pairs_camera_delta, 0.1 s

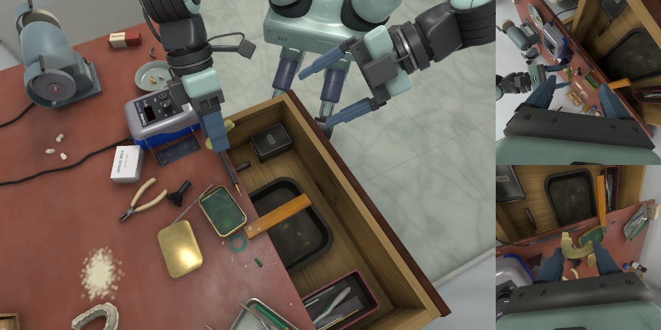R -59 -52 507, 20 80 57, 37 48 -80, 57. L 120 -113 469, -77 35 54, 54 80 25, 81. Camera 1343, -4 -44 -90

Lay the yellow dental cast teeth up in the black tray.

R: position x=+6 y=-8 z=-7 rotation rx=-2.6 ry=+9.0 rz=-3.8 grip=-3 | L: position x=-11 y=+8 z=+1 rotation rx=-2.7 ry=-8.2 rz=+7.6
